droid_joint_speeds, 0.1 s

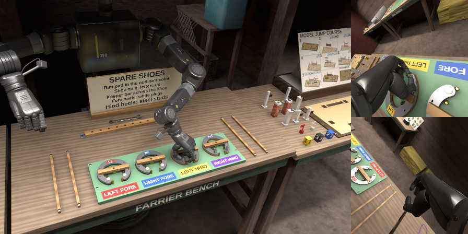R joints 90 66 -72 92 87 -71 6, 524 -357 301, 0 1 -100, 94 35 0, 10, tips 17 29 106, 17 65 108, 7 43 74, -10 40 66, -22 39 59. L joints 65 23 -81 76 30 -88 99, 578 167 33, 1 0 -100, -72 -69 0, 3, tips 21 -34 106, 18 -59 109, 6 -45 63, -10 -43 56, -22 -42 50. Torso joints 379. Base. Camera 1366 -294 920, -72 37 -59, 41 91 7

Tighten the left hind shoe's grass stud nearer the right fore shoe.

[0.00, 0.00, 0.00, 0.00, 0.00, 0.00, 0.00, 0.90, 0.000, 0.000, 0.000, 0.000, 0.000, 0.000, 0.000, 0.000, 0.000, 0.000, 0.000, 0.000, 0.000, 0.000, 0.000, 0.00, 0.00, 0.00, 0.00, 0.00, 0.00, 0.00, 0.94, 0.003, 0.013, -0.001, 0.000, 0.000, 0.000, 0.000, 0.000, 0.000, 0.000, 0.000, 0.000, 0.000, 0.000, 0.000, 0.000, 0.000, 0.000, 0.00]
